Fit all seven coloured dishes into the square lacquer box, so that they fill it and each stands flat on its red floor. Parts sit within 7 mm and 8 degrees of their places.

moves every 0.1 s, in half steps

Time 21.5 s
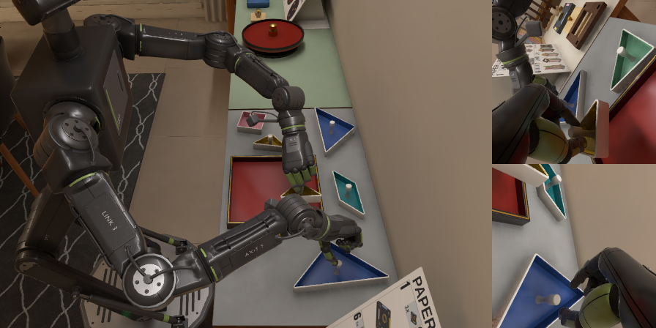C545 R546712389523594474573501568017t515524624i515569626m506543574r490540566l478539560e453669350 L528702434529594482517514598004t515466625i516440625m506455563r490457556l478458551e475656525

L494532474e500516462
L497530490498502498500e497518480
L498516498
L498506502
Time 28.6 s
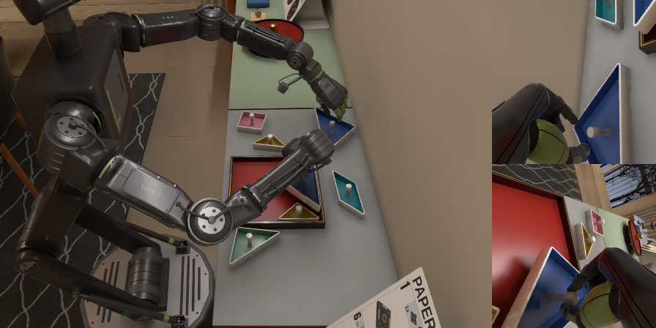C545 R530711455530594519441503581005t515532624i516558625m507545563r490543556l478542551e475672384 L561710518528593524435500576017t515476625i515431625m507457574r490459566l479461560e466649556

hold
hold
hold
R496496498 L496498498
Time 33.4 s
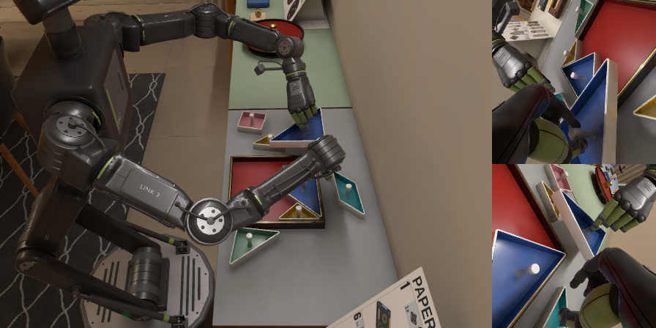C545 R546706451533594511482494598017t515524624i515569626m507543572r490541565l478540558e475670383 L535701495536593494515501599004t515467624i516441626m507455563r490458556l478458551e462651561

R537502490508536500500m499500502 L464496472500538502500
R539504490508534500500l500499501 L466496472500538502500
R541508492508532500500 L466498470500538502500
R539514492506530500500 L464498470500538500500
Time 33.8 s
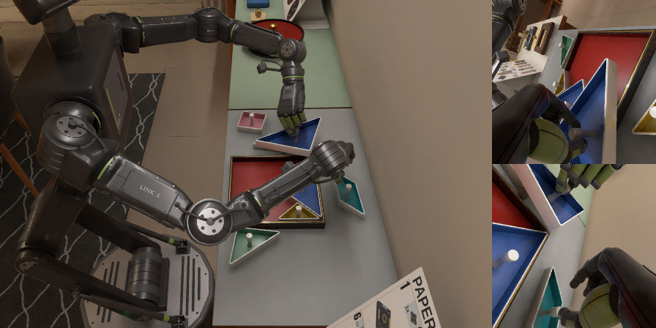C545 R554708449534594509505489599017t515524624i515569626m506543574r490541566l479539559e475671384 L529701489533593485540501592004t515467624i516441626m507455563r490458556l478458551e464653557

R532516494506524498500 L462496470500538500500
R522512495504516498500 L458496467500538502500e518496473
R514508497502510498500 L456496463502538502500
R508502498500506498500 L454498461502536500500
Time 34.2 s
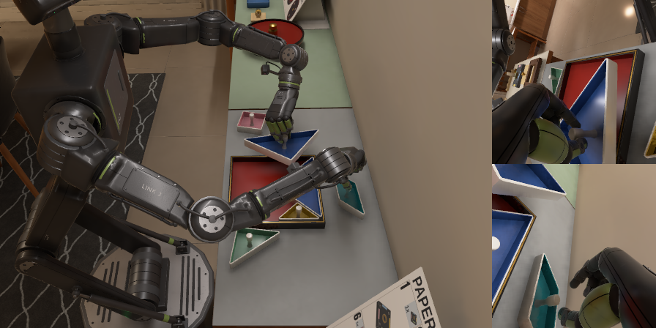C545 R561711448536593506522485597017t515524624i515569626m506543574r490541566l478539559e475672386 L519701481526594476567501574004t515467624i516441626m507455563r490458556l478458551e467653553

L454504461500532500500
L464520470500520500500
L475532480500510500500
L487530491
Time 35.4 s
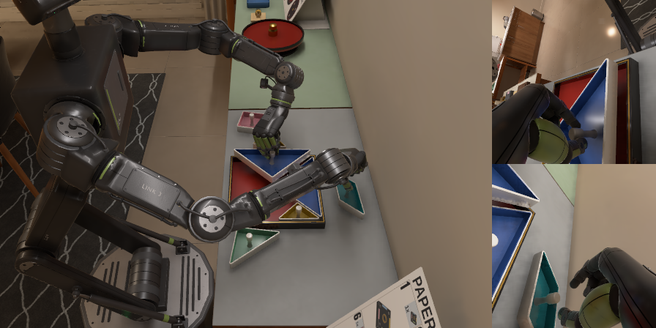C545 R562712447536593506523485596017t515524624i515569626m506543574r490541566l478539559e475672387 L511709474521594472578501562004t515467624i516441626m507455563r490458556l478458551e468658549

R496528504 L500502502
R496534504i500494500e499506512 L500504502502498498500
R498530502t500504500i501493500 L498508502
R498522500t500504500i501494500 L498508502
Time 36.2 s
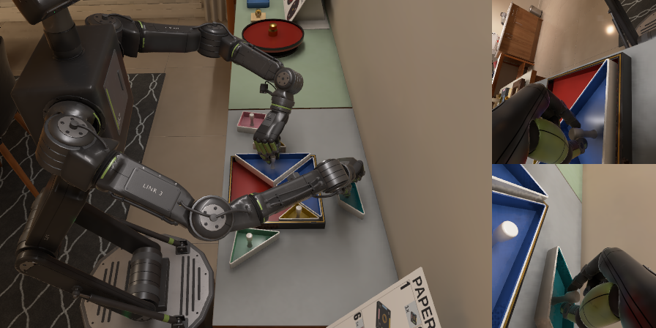C545 R561721448535593506523486596005t515532625i516560626m506543574r490541566l478539559e475675389 L512714474522594474577500563004t515467624i516441626m507455563r490458556l478458551e467660548

Rt500508497i501489497m501500497 L502510502
Rt501509497m500500497r500500497l501501497 L502508502
Rm500500497r500500497 L502504502
Rm500500497l500500498 L500502502
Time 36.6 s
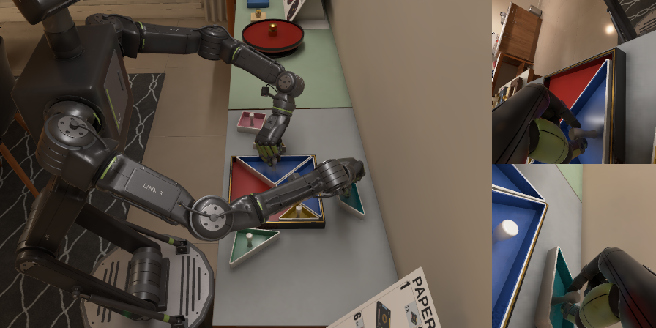C545 R561721448535593506523486596004t515532624i516558626m506543571r490541563l479540557e475675389 L513717475522594474577500563004t515467624i516441626m507455563r490458556l478458551e467661547

R496488500m500500497r500500497l500500498
R496474500
R498456502t500509498m500500497r500501497l500501498
R498442502
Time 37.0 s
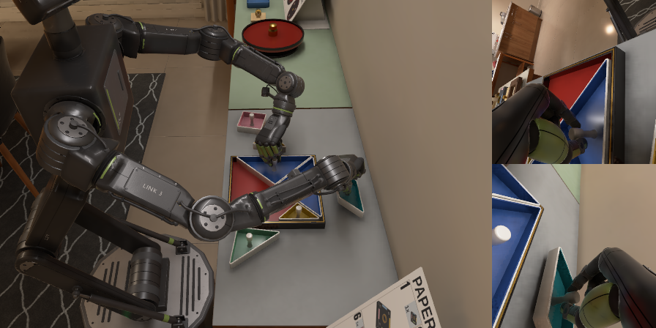C545 R561717448535593506523486596004t516532624i516558626m506544568r490541560l479540554e475673388 L513717475522594474578500563004t515467624i516441626m507455563r490458556l478458551e467661547

R496440500m500500497r500501497l500501498
R496446500 L498496500
R496466500m500500497r500501498l500501498
R498486500
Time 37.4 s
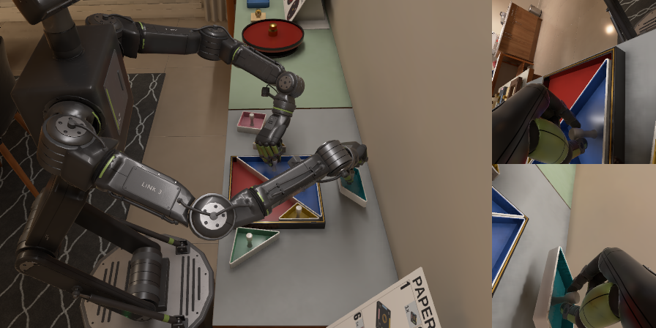C545 R561707448535593505523486596004t515531624i516558626m507544565r490542557l478541552e476670386 L513717475522594474577499563004t515467624i516441626m507455563r490458556l478458551e467661547

hold
Rm500501499r500501499
hold
hold
R496496502
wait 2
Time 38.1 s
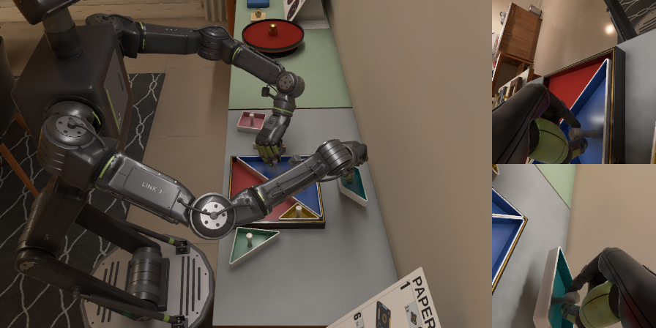C545 R561707448535593506523486596005t515531624i516558626m507545563r490543556l478542551e476669386 L513717475522594474577499563004t515467624i516441626m507455563r490458556l478458551e467661547

hold
Lt501495499i501504499
Lt501500500i500501500
Lt500502500i500498500
R496494502 L498494502t499504500i499496500
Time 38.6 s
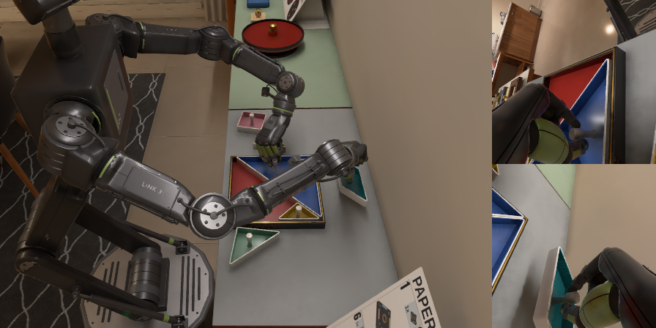C545 R561707448535593506523486596005t515531624i516558626m507545563r490543556l478542551e476669386 L513717475522594474578499563007t516469625i516439626m507455563r490458556l478458551e467661547

R486490503 L498482502t499508499i499490499m500500502r500501502l500501501e504484502
R470484504 L498468502500498500500t499506500i499492500m500501507r500503503l500500503
R443482507 L493448512500490500500t500504500m500501505r500502506l501502504
R419482513 L489438523500480500500i500499500m499500506r500501504l501502506
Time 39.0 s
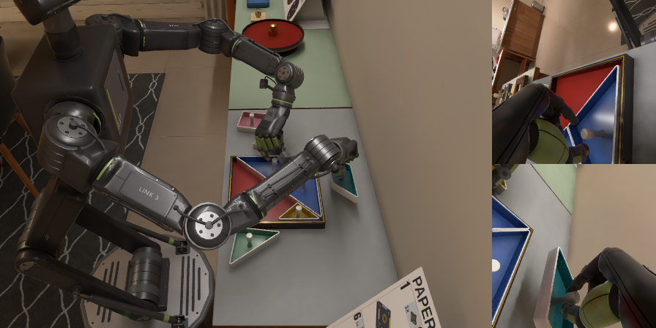C545 R553704449535593505523486596005t515531624i516558626m507545563r490543556l478542551e474671381 L513708476524594475574499567017t515476624i515431626m507457568r490460561l478460555e467657550

R401490518e469514446 L481456545500472500500m499500502r500500503
R393496519 L478480561500466502500m500500502r500500502l500501504
R391498519 L478494563500462502500m500500502r500500502
R389500519500500502500 L480498559500462500500r500500502
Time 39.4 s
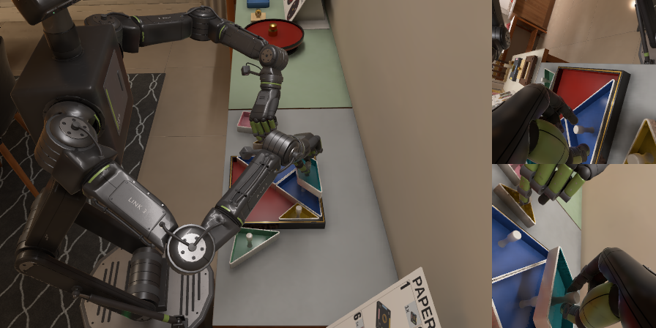C545 R530703454536593505523486596005t515531624i516558626m507545563r490543556l478542551e467675370 L509704489529594482554500584017t515476624i515431625m506457571r490460564l478461559e458655565

R391500519 L481500555500464500500m500500502r500500502e450488557
R391500519 L481500551500464502500m500500502r500500502
R391500517498500502500 L481498549500462502500m500500502
R391500517 L481500549500462500500m500500502
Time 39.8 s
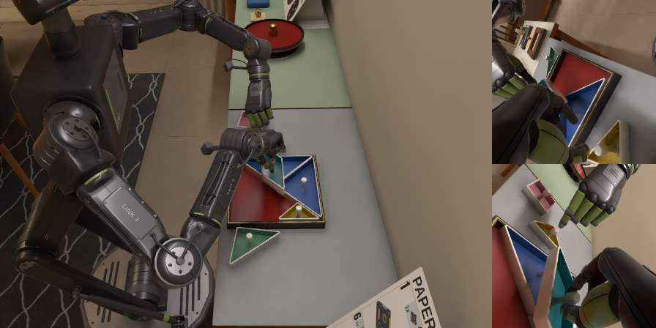C545 R507703458535594504524487596005t515531624i516558626m507545563r490543556l478542551e460679365 L506705501532594491528500596017t515476624i515431625m506457573r490460566l478461560e447652577

R399502518 L483498551500462500500
R411506515 L483498551500462502500
R435520510 L483498551500462502500
R462534506 L483500553500464500500
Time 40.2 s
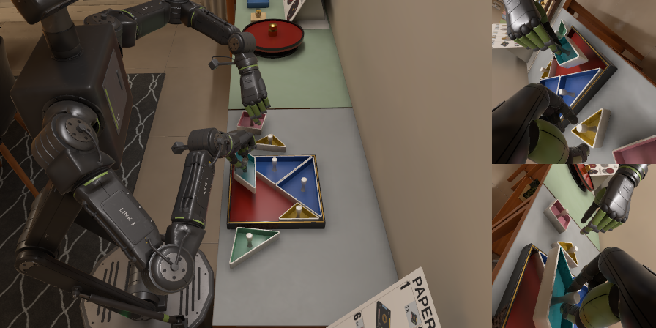C545 R490707461535594504524487596005t515531624i516558626m507545563r490543556l478542551e456684364 L502705513532595500500500600017t515476624i515431625m506457574r490460566l478461560e436650585

R482532503 L483502555500464500500
R494522500 L480506557500464500500
L481514555500468500500
R498500498 L483520549500474502500
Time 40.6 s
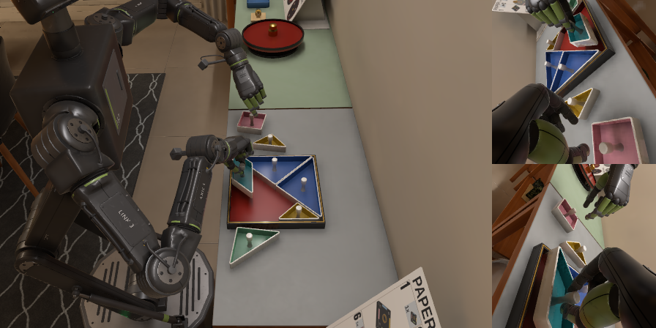C545 R489711461535594504524487596005t515531624i516558626m507545563r490543556l478542551e453686364 L498707525531595507475501597017t515476624i515431625m506457574r490460566l478461560e423648591

L488516535500482502500
L491512521500490500500
L495504510
hold
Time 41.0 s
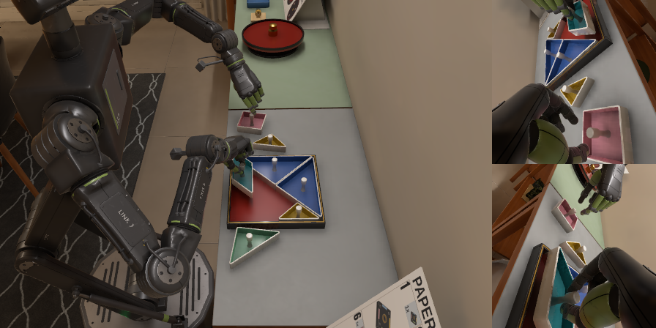C545 R489711461535594504524487596005t515531624i516558626m507545563r490543556l478542551e453686364 L497710530530595509469501595017t515476624i515431625m506457574r490460566l478461560e419648592

L498498498502500500500
L498498498
hold
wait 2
R498498498
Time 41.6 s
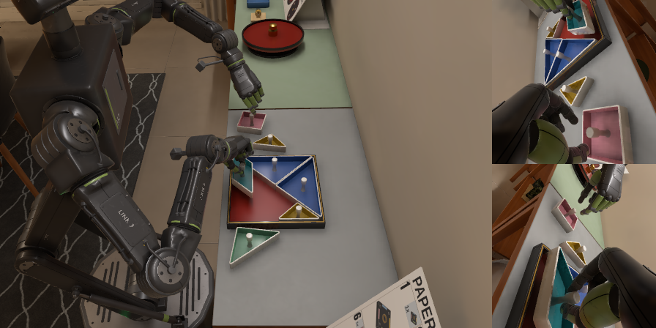C545 R489711461535594504524487596005t515531624i516558626m507545563r490543556l478542551e453686364 L497710530530595510469500595017t515476624i515431625m506457574r490460566l478461560e419648592

R500498496 L500498498
hold
hold
hold
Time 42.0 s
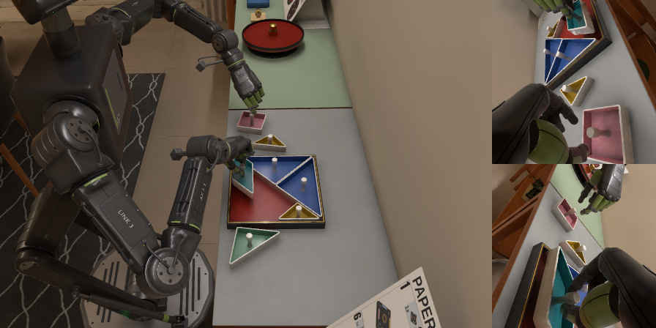C545 R489711461535594504524487596005t515531624i516558626m507545563r490543556l478542551e453686364 L497710530530595510469500595017t515476624i515431625m506457574r490460566l478461560e419648592

R498500500500502500500 L496506496
R498502500498504500500 L496516496t500494500i500505500
R498504500 L496528496e506504498
R500504500 L496532496i500505500e510502497
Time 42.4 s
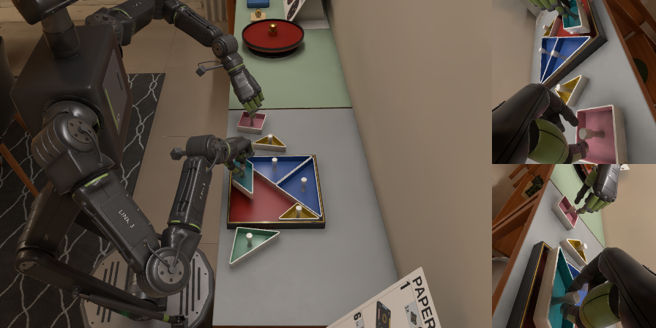C545 R489712461535594503525488596005t515531624i516558626m507545563r490543556l478542551e453687365 L497714529530595510469500595011t515472625i515434626m506457574r490460566l478461560e420648592

R498506500500500498500 L498528498t500495500i500505500e508506497
R498510498 L498520500t500496500i500505500
R498514498 L498510498t500495500i500505500
R498514498 L498502498t500500499i501506500
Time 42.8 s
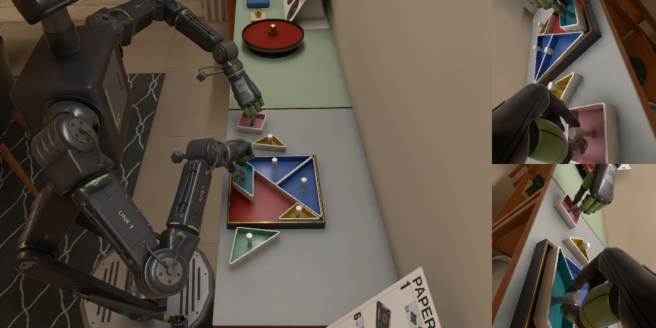C545 R489715461536593503525488596005t515531624i516558626m507545563r490543556l478542551e452688365 L497719529530595510469500595005t515468625i515439626m506457574r490460566l478461560e421649591

R496514500 Lt500497499i500503499
R496514502 Lt501492497i501507497m500500498r500499498l501499498
R496512504 Lt501489497i501508497m500500497r500500497
R496508504 Lm500500497r500500497l501499497
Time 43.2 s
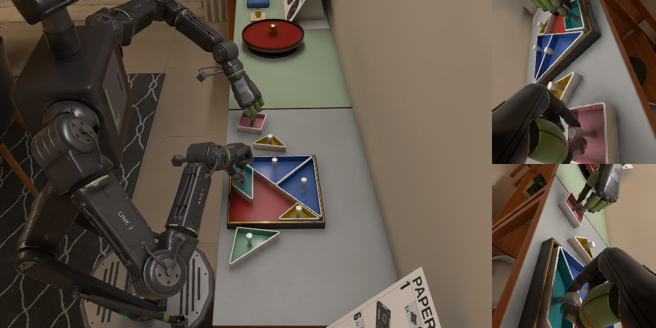C545 R489718462535593503525488596005t515531624i516558626m507545563r490543556l478542551e450690365 L497719529530595510469500595003t515467624i516441625m507457573r490460564l479461558e421649591

R496504502 Lt501491498m500500497r500500497
R498502500 L498496498m500500497r500500497l500500498
L498488498m500500497r500500497l500500498
L498476498
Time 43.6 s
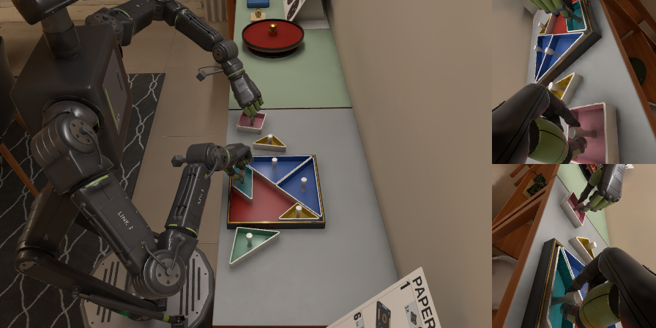C545 R488719462535593503525488596005t515531624i516558626m507545563r490543556l478542551e450690366 L497718529530595510469500595003t515467624i516440626m507456569r490460560l479460555e420649591

L500458498m500500497r500499497l500499498
L498444498
L498440498m500500497r500499498l500499498
L498448498
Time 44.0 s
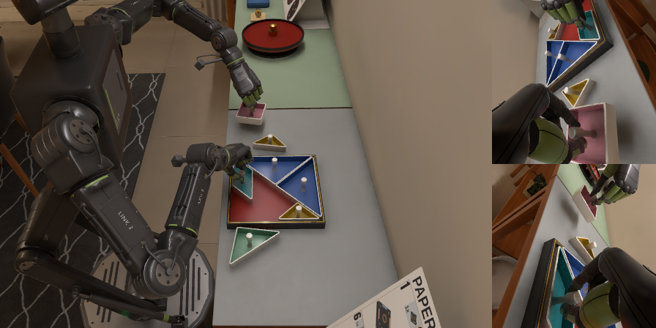C545 R488719462535593503525488596005t515531624i516558626m507545563r490543556l478542551e450690366 L497707529530595510469500595003t515467624i516440626m507456566r490459558l478459553e419646592

L500468500t501492498m500500497r499499498l500499498
L498488498
hold
Lm500499499r500498499
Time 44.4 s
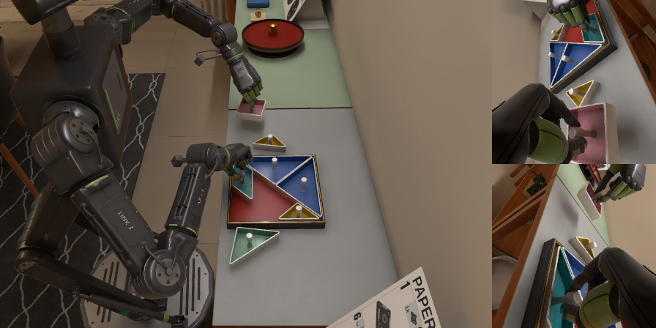C545 R489719462535593503525488596005t515531624i516558626m507545563r490543556l478542551e450690366 L497704529530595510469500595003t515467624i516440626m507456563r490458556l478458551e418645592

R498500498t500507498i501494498 L500494496
Rt500502499i500498499 L501490488
R498498498t500499500i500501500 L504484474500502500500
Rt500497500i500503500 L507482448500506500500
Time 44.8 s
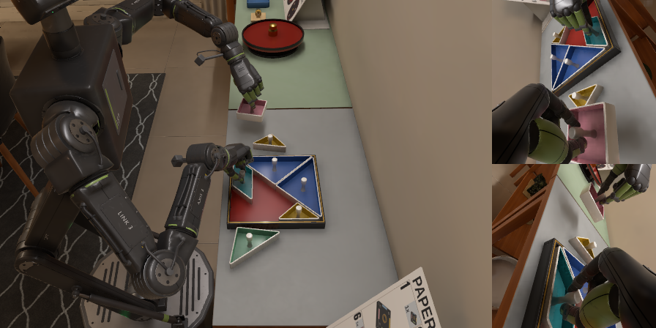C545 R488719462536593503525488596006t515530624i516559626m507545563r490543556l478542551e450690365 L497703527530595510469500595004t515467624i516440626m507455563r490457556l478458551e420646592

R498494498t500495500i499505500 L511482425500510500500
R498484498t500491500i499511500m500499505r500498504l501498502 L514488409500514500500
R498470496t500496500i499509500m500499504r500499504l501497503 L514494401500518500500e581510461
R499450490498500500500t500499500i500505500m500499508r500498507l501498506 L516498397500520500500e583508455
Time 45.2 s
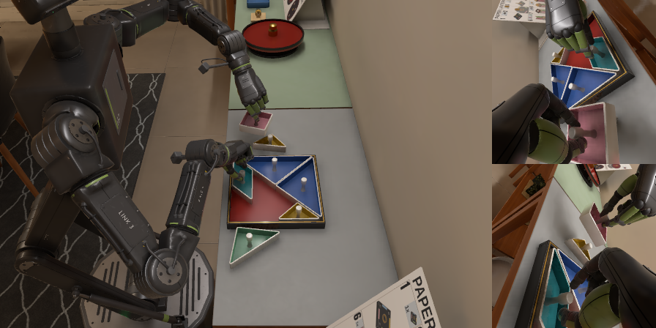C545 R489715462535593503525488596018t515523624i515569626m507544567r490542559l479539553e451689366 L501701506531595506481500598004t515467624i516440626m507455563r490457556l478458551e435648586

R499436476498502502500 L516498399500520498500e581512447
R503452446496502504500m500501504r500500504l500500503 L514498399500520500500e578512443
R507476416496502504500m500500502r500500502l500500502 L514496399500522500500e574508438
R510492400496504504500m499500502r500500502l500500502 L514494397498524498500e570510430
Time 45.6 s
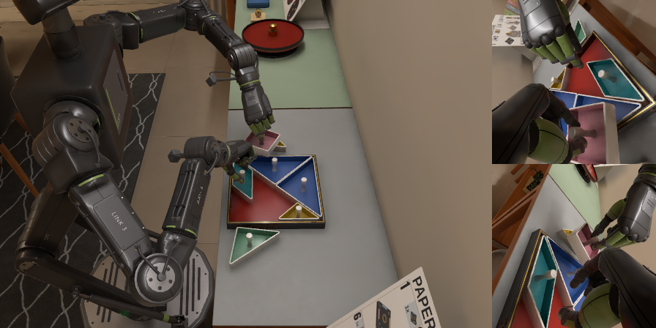C545 R490706448533594499527491596017t515524624i515569626m507543572r490541564l479539558e451681357 L505701483531595501497500600004t515467624i516440626m507455563r490457556l478458551e452650573

R508498398494504504500 L514496397498522500500e567510424
R508498400492504503500m500500502r500500501l500500501 L514498399500520500500e561508422
R510498402492504503500 L516498403500520500500e555504419
R510500404494504504500 L516496403498520500500
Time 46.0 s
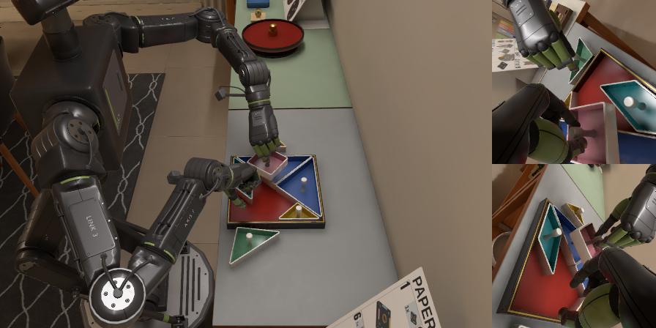C545 R492707426531595493530497595017t515524624i515569626m506543574r490541565l479539559e440667341 L509701461530595496513500599004t515467624i516440626m507455563r490457556l478458551e465652556

R510506406494502504500 L516496403498518498500
R507512420496502504500 L514500409498514498500
R506520436496502502500 L511506421500510500500
R502518460 L507520446500506500500
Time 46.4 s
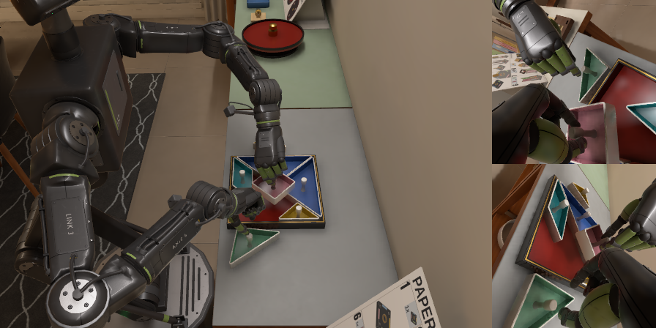C545 R494710410529595490531501595017t515524624i515569626m507543574r490541565l479539559e429656333 L512703442529595493522500597004t515467624i516440626m507455563r490457556l478458551e473654537

R501512478 L504532472
R500504492 L500530492498500498500
L498516500
L498506502
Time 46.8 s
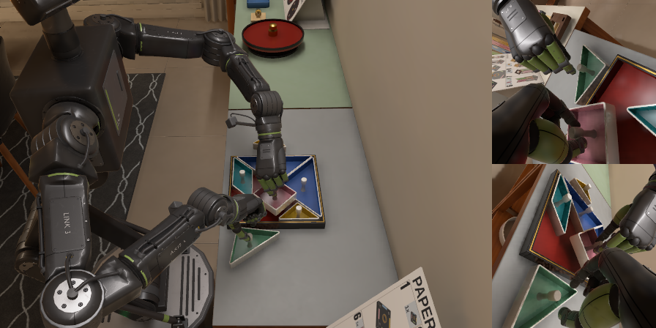C545 R494711408529595490531501595017t515524624i515569626m507543574r490541565l479539559e428654332 L512708439530595492523501597004t515467624i516440626m507455563r490457556l478458551e473657533

hold
hold
hold
hold
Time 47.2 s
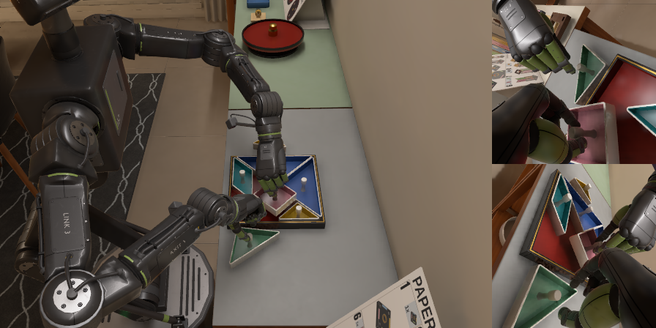C545 R494711408529595490531501595017t515524624i515569626m507543574r490541565l479539559e428654332 L512709439530595492523501597004t515467624i516440626m507455563r490457556l478458551e473658533

hold
R496498506 L496496504
R496498506500500502500 L496496506
hold
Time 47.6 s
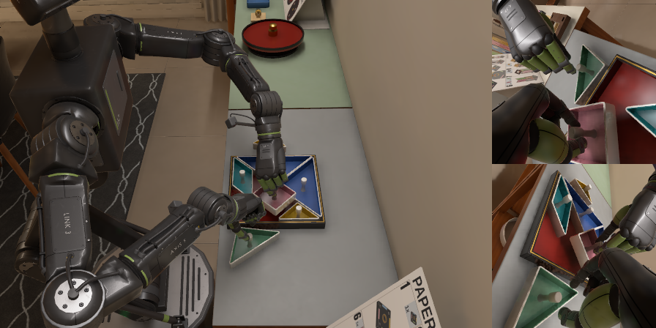C545 R493712408528596490531501595017t515524624i515569626m507543574r490541565l479539559e428655332 L512709440530595492523501597004t515467624i516440626m507455563r490457556l478458551e473658533

hold
hold
R498506504 L498500502500502500500
R498516504t500505500i500494500 L498502502
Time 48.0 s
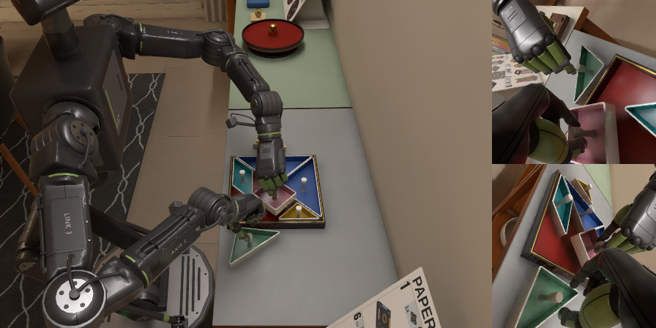C545 R493713408528596490531501595016t515525624i515569626m507543574r490541565l479539559e428655332 L512709440530595492524501597004t515467624i516440626m507455563r490457556l478458551e473658533

R498528504 L498504502498502498500
R500532504t500505500i500493500 L498504502
R500530504t500504500i501493500 L496506502e500500500
R498522502t500504500i501493500 L496510502e500500498
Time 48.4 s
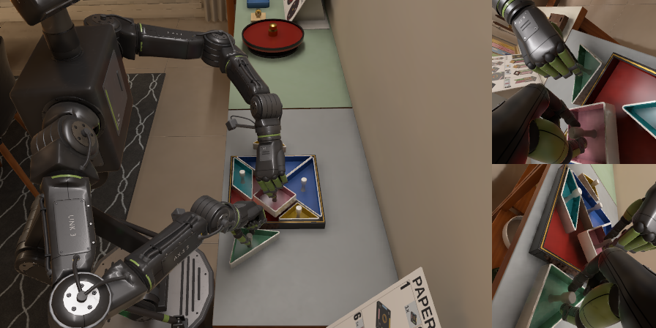C545 R494720409527596490531501595006t515531624i516560626m507543574r490541565l479539559e429658333 L512711440531595491524501597004t515467624i516440626m507455563r490457556l478458551e473659534

R496510502t500504500i501493500 L498514502
Rt500501500i500497499 L498516502
Rt501505498i501493497m500500499 L500516502
Rt501509497i501490496m500500497r500500497l501500497 L502514502
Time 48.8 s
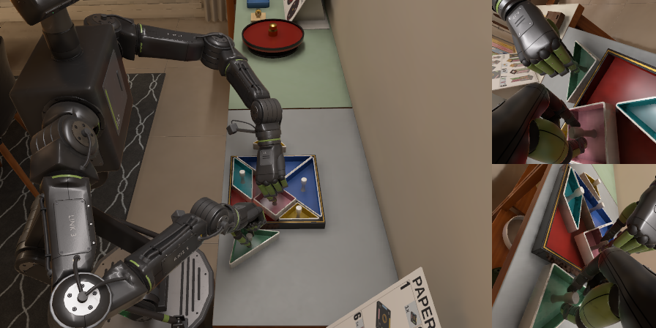C545 R493720409528596490531501595004t515531624i516558626m507543574r490541565l479539559e429659333 L513715440531595491524501597004t515467624i516440626m507455563r490457556l478458551e472660533

L502512502
Rm500500497 L500510502
Rm500500497r500500497l501500498 L500506502
R498496502m500500497l500500498 L500502500
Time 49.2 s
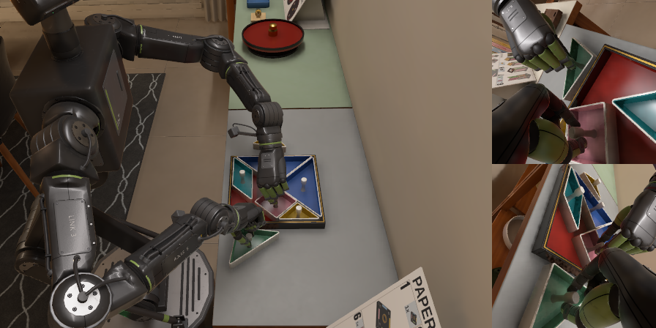C545 R493720409528596490531501595004t515532624i516558626m507544570r491541561l479539556e428659333 L513717440531595491524501597004t515467624i516440626m507455563r490457556l478458551e472662532

R498488502 L498498500
R498476502m500500497r499500497l500500498
R500458502
R498442502m500500497r500501497l500501498
